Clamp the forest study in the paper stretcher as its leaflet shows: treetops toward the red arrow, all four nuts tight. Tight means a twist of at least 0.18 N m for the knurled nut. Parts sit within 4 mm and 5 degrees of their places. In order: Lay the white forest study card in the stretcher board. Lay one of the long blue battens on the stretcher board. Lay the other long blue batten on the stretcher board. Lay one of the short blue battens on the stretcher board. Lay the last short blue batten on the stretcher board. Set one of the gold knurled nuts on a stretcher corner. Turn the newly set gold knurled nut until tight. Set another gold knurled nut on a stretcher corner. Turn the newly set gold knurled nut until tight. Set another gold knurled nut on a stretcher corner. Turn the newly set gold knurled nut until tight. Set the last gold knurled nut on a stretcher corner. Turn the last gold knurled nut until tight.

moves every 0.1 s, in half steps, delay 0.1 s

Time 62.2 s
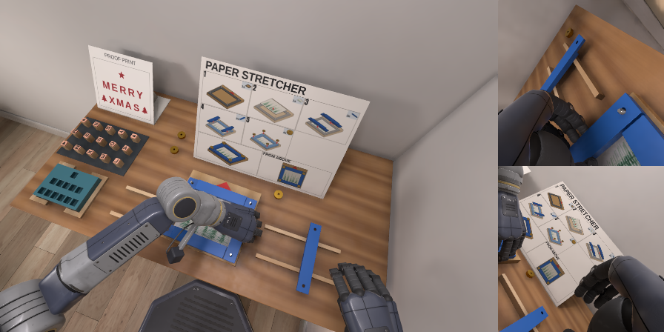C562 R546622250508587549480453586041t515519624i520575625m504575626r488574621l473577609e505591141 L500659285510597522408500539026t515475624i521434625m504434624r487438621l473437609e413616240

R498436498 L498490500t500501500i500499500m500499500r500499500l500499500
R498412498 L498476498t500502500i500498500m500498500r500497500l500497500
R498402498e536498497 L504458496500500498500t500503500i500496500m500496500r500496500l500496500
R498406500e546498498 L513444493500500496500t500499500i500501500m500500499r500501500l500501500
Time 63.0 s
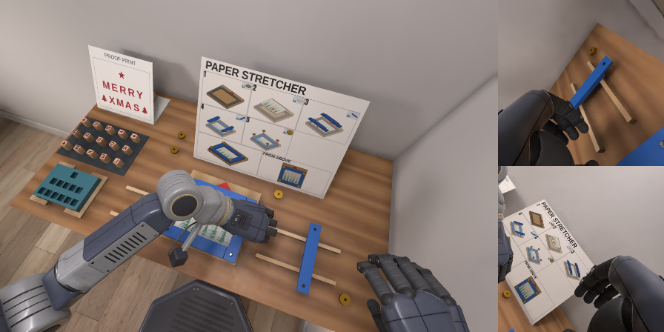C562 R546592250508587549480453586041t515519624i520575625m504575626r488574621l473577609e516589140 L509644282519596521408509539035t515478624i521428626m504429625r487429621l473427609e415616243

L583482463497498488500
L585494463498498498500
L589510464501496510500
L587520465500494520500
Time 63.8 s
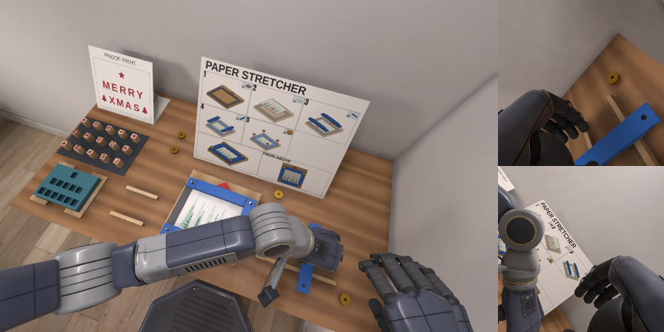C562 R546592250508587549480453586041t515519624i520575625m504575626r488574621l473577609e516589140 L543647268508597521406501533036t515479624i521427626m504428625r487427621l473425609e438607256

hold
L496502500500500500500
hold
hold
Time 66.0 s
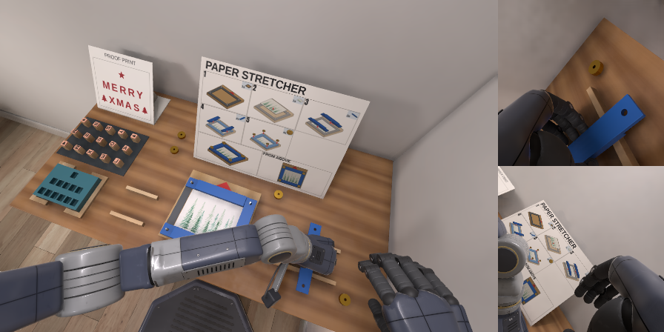C562 R546592250508587549480453586041t515519624i520575625m504575626r488574621l473577609e516589140 L544660268507597521406500533029t515475624i521432625m504431625r487432621l473429609e440606255

Lt500501500i500499500m500504500r500505500l500505500
Lt499500500i500501500m500499500r500505500l500505500
Lt500495499i500503499m500499500r500503500
Lt501490498i500506499m500501499r500501500
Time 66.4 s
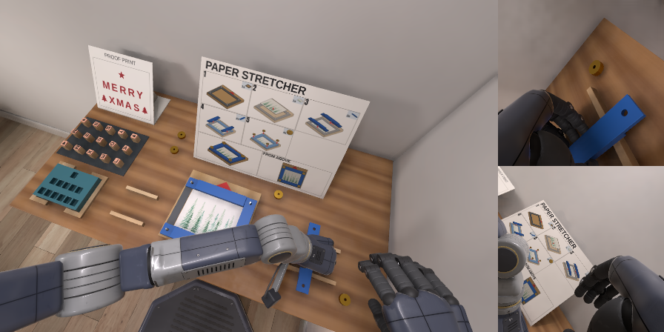C562 R546592250508587549480453586041t515519624i520575625m504575626r488574621l473577609e516589140 L544660268507597521406500533029t515476625i521433625m504433625r487436622l472435609e440606255

Lt501487497i500507498r500502499
hold
Lm500502500
hold
L498498498
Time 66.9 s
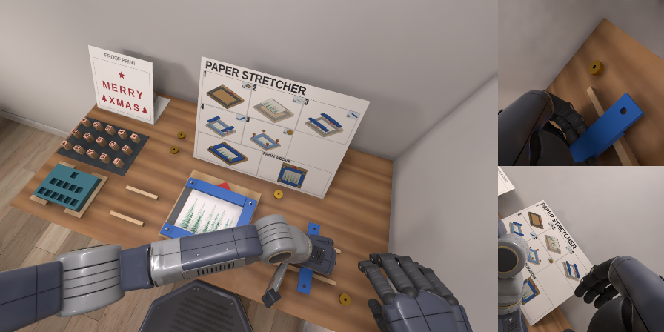C562 R546592250508587549480453586041t515519624i520575625m504575626r488574621l473577609e516589140 L544660268507597521406500533026t515474624i521433625m504433625r487437621l472436609e440606255

L498494498
L498486498
L498474500
L498460500
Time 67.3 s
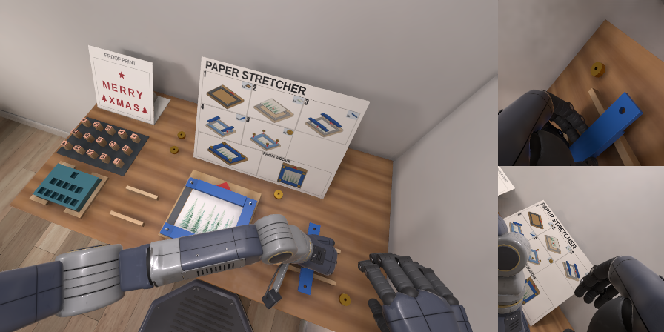C562 R546592250508587549480453586041t515519624i520575625m504575626r488574621l473577609e516589140 L544659268507598521406500533026t515474624i521433625m504433625r487437621l472436609e440606255

L498448500
L498450500t500490498m501503499
L498460500
L498476498
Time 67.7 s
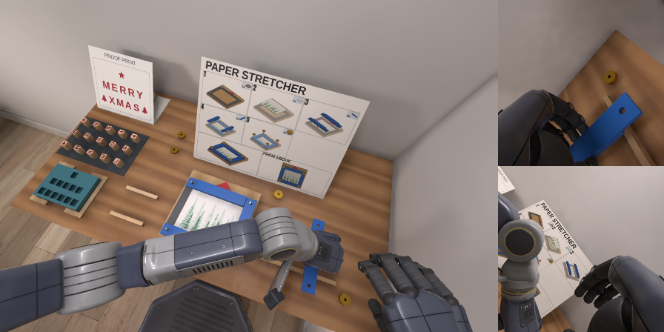C562 R546592250508587549480453586041t515519624i520575625m504575626r488574621l473577609e516589140 L544649268508597521406500533026t515474624i521433625m504433625r487437621l472436609e440606256

L496488498
hold
L498500500
L498500500
L490496501
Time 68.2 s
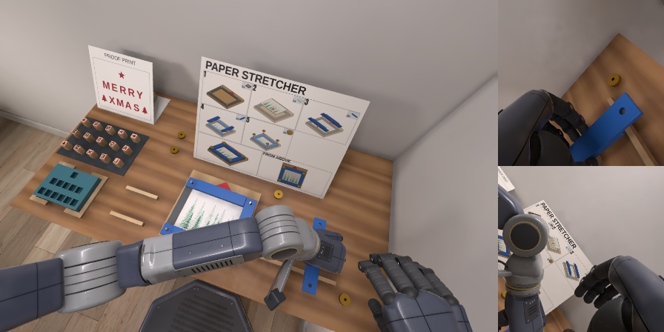C562 R546592250508587549480453586041t515519624i520575625m504575626r488574621l473577609e516589140 L544647268507597521406500533026t515474624i521434625m504433625r487437621l472436609e441606256

L477494506
L457490514
L434482524502502498500
L415478531
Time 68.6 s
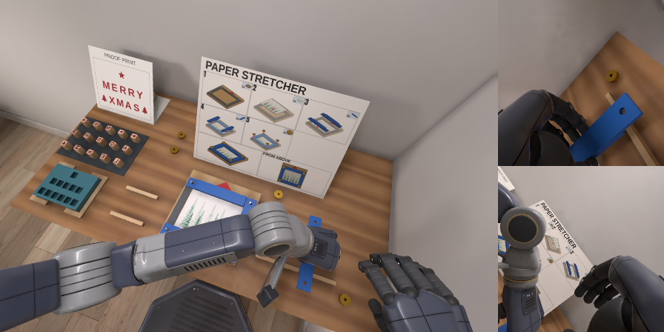C562 R546592250508587549480453586041t515519624i520575625m504575626r488574621l473577609e516589140 L539646270507597521406500533026t515474624i521434625m504433625r487437621l472436609e437608256

L407476534
L405476536
L405476536502502500500
L403478534
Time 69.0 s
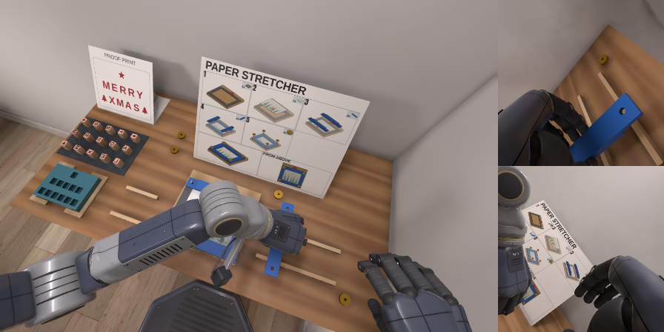C562 R546592250508587549480453586041t515519624i520575625m504575626r488574621l473577609e516589140 L520641277509597522406501534026t515474624i521434625m504433625r487437621l472436609e424613251

L403482536r501500500
L403492536500502502500
L401504536
L401512536502502500500
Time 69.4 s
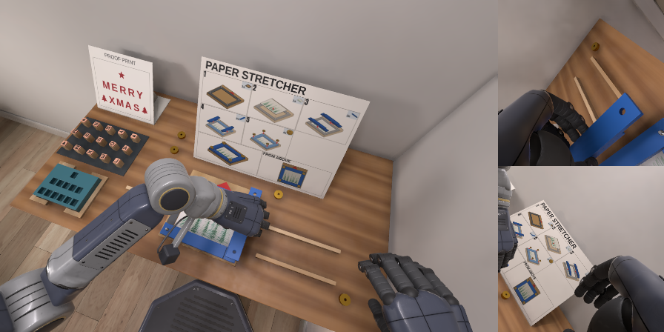C562 R546592250508587549480453586041t515519624i520575625m504575626r488574621l473577609e516589140 L500637285509597523406501535026t515474624i521434625m504433625r488437621l472436609e415615244

L403518536
L403522536500502500500
L403522536
L409524536502502500500
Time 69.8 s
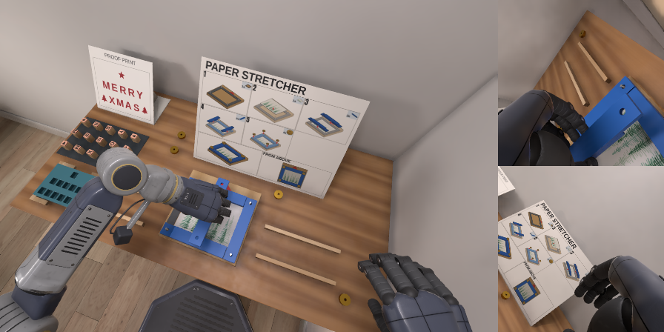C562 R546592250508587549480453586041t515519624i520575625m504575626r488574621l473577609e516589140 L478641293510597523407501536026t515474624i521434625m504433625r488437621l472436609e410616235

L415526533
L432532524500502502500
L455538514
L475538508
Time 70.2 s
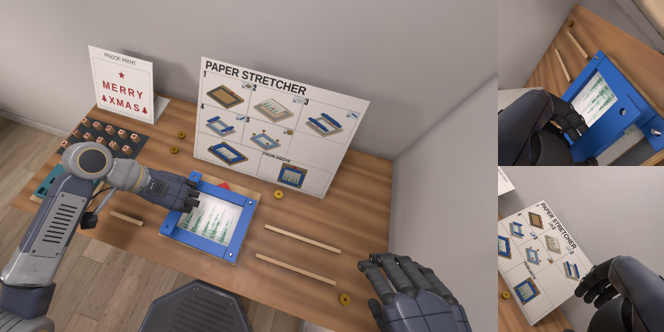C562 R546592250508587549480453586041t515519624i520575625m504575626r488574621l473577609e516589140 L461647301511596524407501538026t515474624i521434625m504433625r488437621l472436609e409616232

L490530503
L498516500t501489498m499504498
hold
hold
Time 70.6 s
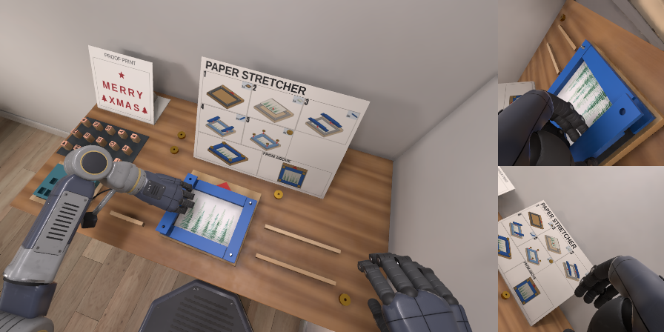C562 R546592250508587549480453586041t515519624i520575625m504575626r488574621l473577609e516589140 L457654302510597524407501538026t515474624i521434625m504433625r488437621l472436609e409616232

hold
hold
hold
L500500500
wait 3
L500500498
L500502498
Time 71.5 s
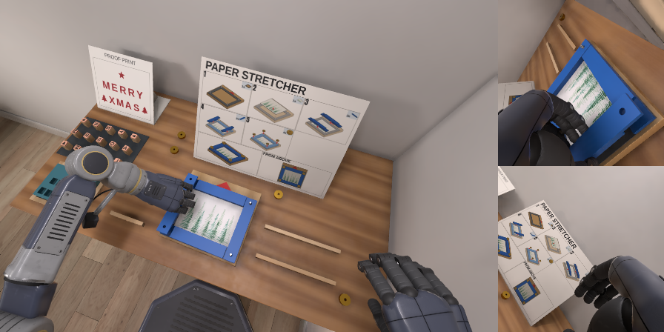C562 R546592250508587549480453586041t515519624i520575625m504575626r488574621l473577609e516589140 L458654302510597524407500538026t515474624i521434625m503433625r488437621l472436609e409616232

L498506496502498500500m501503499r499499501
L498508496
L500508496
L500508498r500502500
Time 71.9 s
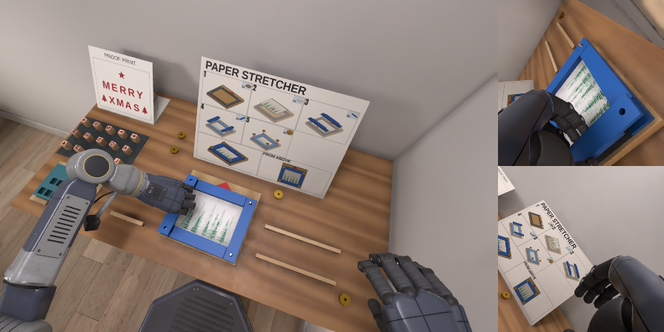C562 R546592250508587549480453586041t515519624i520575625m504575626r488574621l473577609e516589140 L458655302510596525407500537026t515474624i521434625m504433625r487436622l472436609e409616231

L498506498
L498504498
L498502500
hold
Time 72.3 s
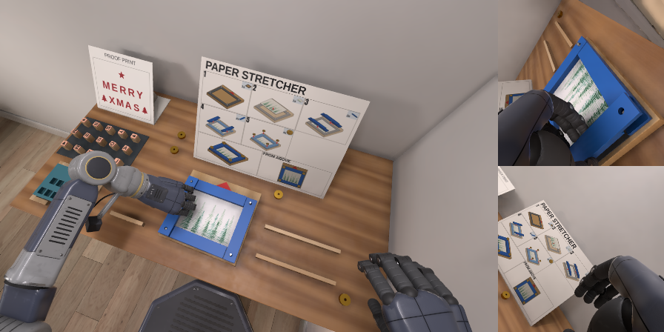C562 R546592250508587549480453586041t515519624i520575625m504575626r488574621l473577609e516589140 L458657301510596525407500537026t515474624i521434625m504433625r487438622l472436609e409616230

hold
hold
L498500498502500500500
L498502498504500498500
L498502498504500496500
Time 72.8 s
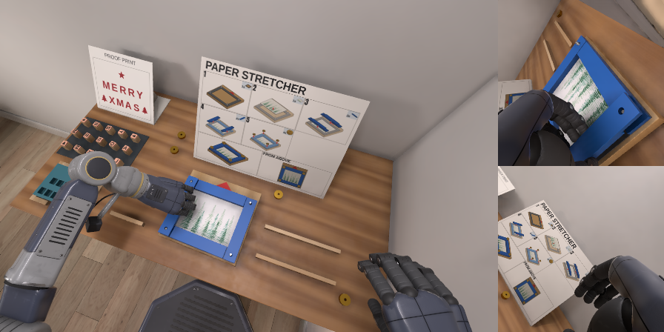C562 R546592250508587549480453586041t515519624i520575625m504575626r488574621l473577609e516589140 L458657301510596526407500537026t515474624i521434625m504433625r487438622l472436609e409616230

L498502500504500496500
L498500498
hold
hold
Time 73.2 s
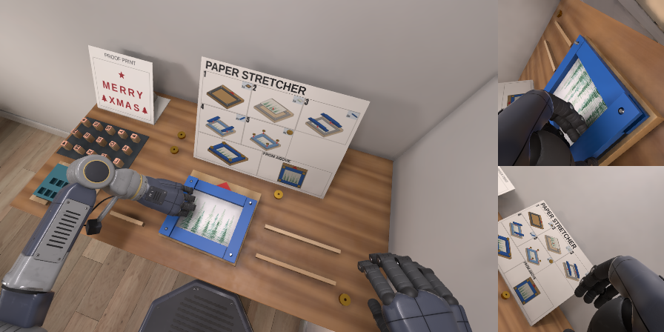C562 R546592250508587549480453586041t515519624i520575625m504575626r488574621l473577609e516589140 L458657301512595528407501537026t515474624i521434625m504433625r487438622l472436609e409616228

hold
L498500500
hold
L496504500
L496506500498500502500
L498508498
L498508500
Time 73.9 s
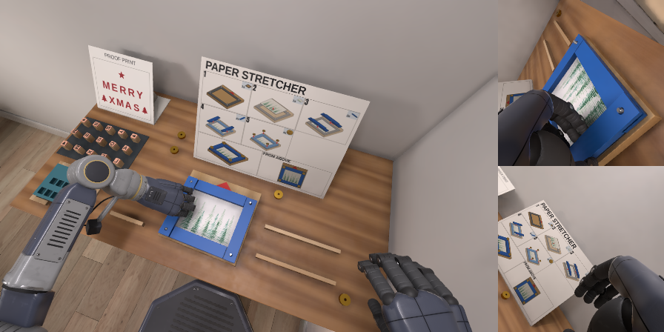C562 R546592250508587549480453586041t515519624i520575625m504575626r488574621l473577609e516589140 L457658301511596527407500537026t515474624i521433625m504433625r487438622l472436609e409616229

hold
L498506500
hold
hold
L498500500500500500500
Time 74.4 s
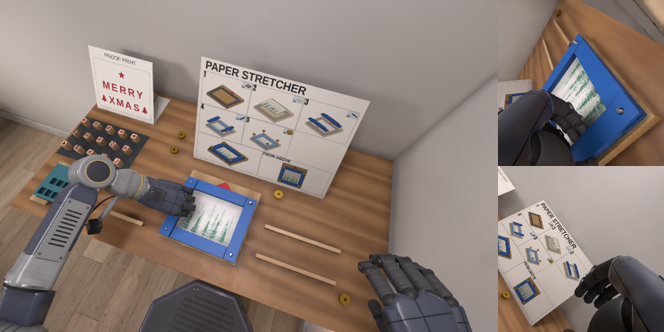C562 R546592250508587549480453586041t515519624i520575625m504575626r488574621l473577609e516589140 L458658301511596527407501537026t515474625i521434625m504433625r487438622l472436609e409616229

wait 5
Li499506499r501502499
hold
Lt500492498i500504499m500502499r500501500
Lt500498500i500501500m500501500
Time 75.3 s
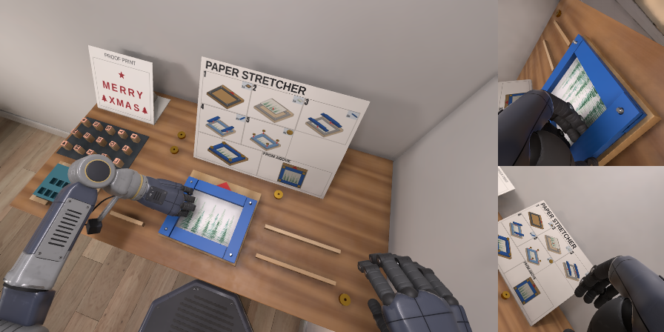C562 R546592250508587549480453586041t515519624i520575625m504575626r488574621l473577609e516589140 L458658301511596526407501537026t515474625i521434625m504433625r488438622l472436609e409616229

Lt500501500i501499500m500499500r499499500l500499500
Lt500502500i500498500m500498500r500497500l500497500
Lt500503500i500496500m500496500r500496500l500496500
Lt500505500i500495500m500495500r500494500l500494500
Lt500505500i500492500m500495500r500489500l500490500
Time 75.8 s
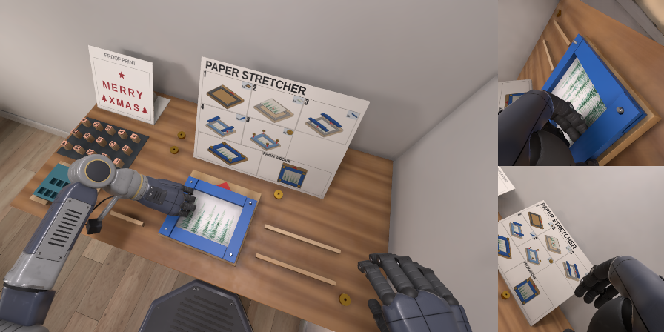C562 R546592250508587549480453586041t515519624i520575625m504575626r488574621l473577609e516589140 L458658302511596527407501537030t515477625i521432625m504431625r487435622l472433609e409616229

Li500492500r500491500
Li500492500
Li500495501
L500496498t500499500
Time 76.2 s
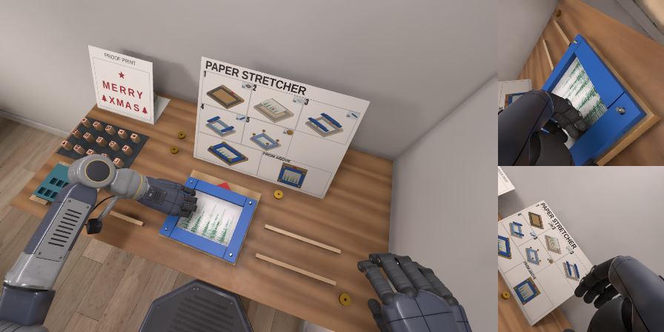C562 R546592250508587549480453586041t515519624i520575625m504575626r488574621l473577609e516589140 L457658302511596527407501537041t515481625i521424625m504426625r487425622l472424609e409616229

L498488498
L498476500i500502500
L498454500502500500500i500504500
L498442500i500504500
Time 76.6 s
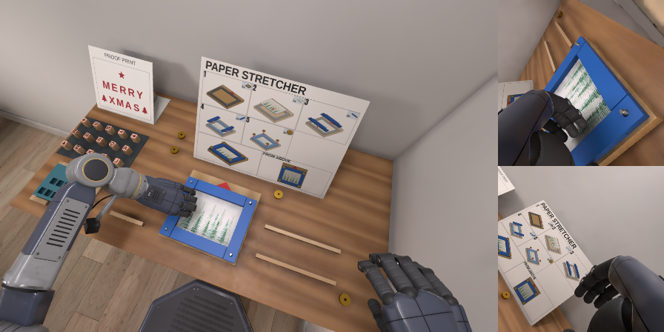C562 R546592250508587549480453586041t515519624i520575625m504575626r488574621l473577609e516589140 L457656301511596527407501537042t515480625i521421626m504426625r487425622l472424609e409616229

L500448500
L500464500
L498482498
hold
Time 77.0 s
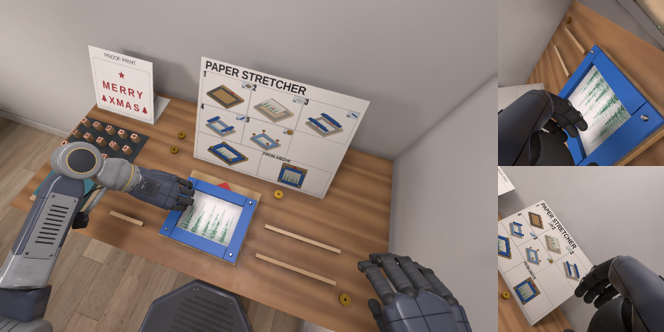C562 R546592250508587549480453586041t515519624i520575625m504575626r488574621l473577609e516589140 L458645302511596527407500537040t515480625i521425626m504426625r487425622l472424609e409616231

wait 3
Lt500501500
Lt500504501i500495501m500505498r500502499
Lt500514501i498484501m500520486r501516492l502508499
Lt500524500i496476500m501527469r502532473l505527488
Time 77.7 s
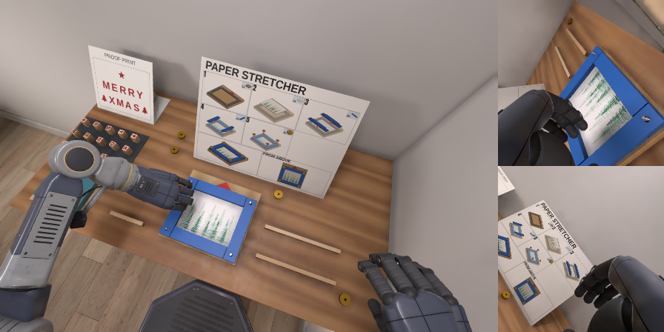C562 R546592250508587549480453586041t515519624i520575625m504575626r488574621l473577609e516589140 L457645301511596527407500537042t515483625i521422626m504429623r487426621l472424609e409616231

Lt500526498i495476497m502523456r502532454l506536470
Lt500519497i496485496m502512468r502518458l504526457
Lm501503485l501511465
Lm500501494l501501484
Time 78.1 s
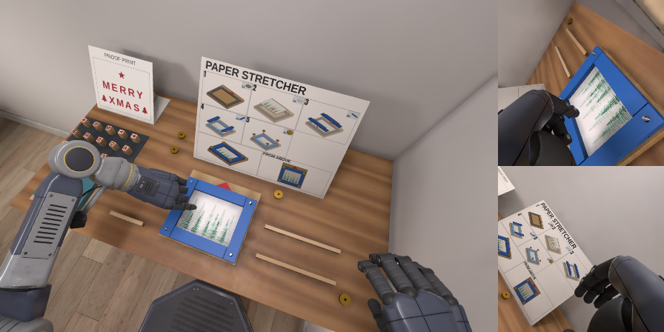C562 R546592250508587549480453586041t515519624i520575625m504575626r488574621l473577609e516589140 L457645301511596527407500537068t515510624i516399625m506457579r490461574l478461572e409616231

Lm500499496r500499495l501500494
Lr500499496l501500496
L497498506t500488501i500506500
L494494518500496498500t500484501i500511500
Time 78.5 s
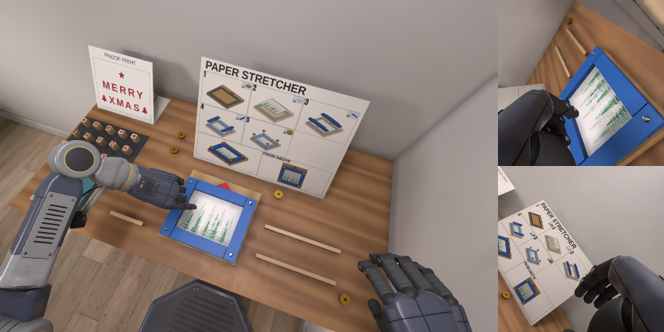C562 R546592250508587549480453586041t515519624i520575625m504575626r488574621l473577609e516589140 L457645302511596527407500537069t515512623i515399625m506456575r490460567l479461560e409616231

L491490535503488494500t500486499
L485484557503480492500t500490494i500510491
L480480575503476490500t501489486i501512483
L479480584503474490500t501489485i501511484
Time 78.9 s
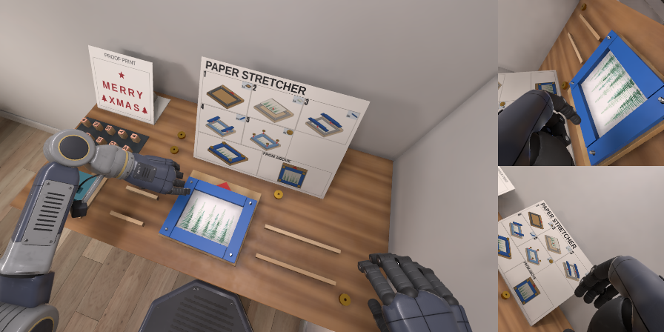C562 R546592250508587549480453586041t515519624i520575625m504575626r488574621l473577609e516589140 L455642312512595530404504527043t515493621i515415621m506456575r490460566l479461559e410616235

L479486584499472492500t501490488i501509490
L481494579492474495500t499498498i499501499m500500499r500500499
L484502573486476501500t500497498i500500499
L484508569480478504500t500497498i500501499
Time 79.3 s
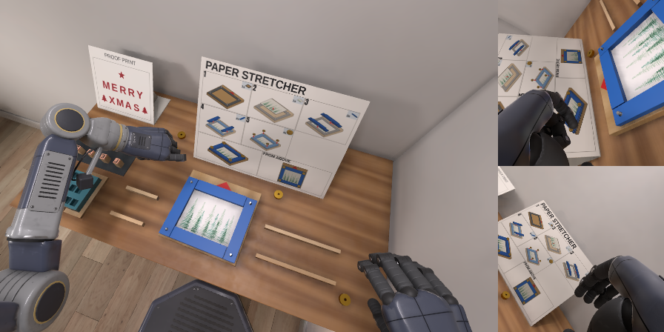C562 R546592250508587549480453586041t515519624i520575625m504575626r488574621l473577609e516589140 L451640330511595528401509507028t516483609i516424609m506456574r490460566l479461559e412615247

L486514565475480506500t501494497i501505498m500500499r500500499l500499499
L486516565475480506500t500498499i500502500m500500501r500500501l500499500
L487520561475480506500i500501500m500500501r500500501
L488524551480482504500l500500501
